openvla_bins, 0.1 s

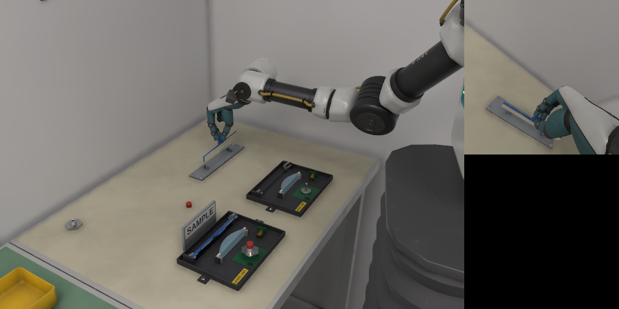R -33 -54 1316, -3 86 51, -84 -30 45, 0, tips 15 38 124, 24 53 126, 6 53 125, -10 42 58, -21 41 52. Base. Camera 1477, -1 -88 -48

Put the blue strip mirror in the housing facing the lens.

134 127 123 137 124 135 0 128 128 128 128 128 128 128 128 128 128 128 128 128 128 128 128 128 128
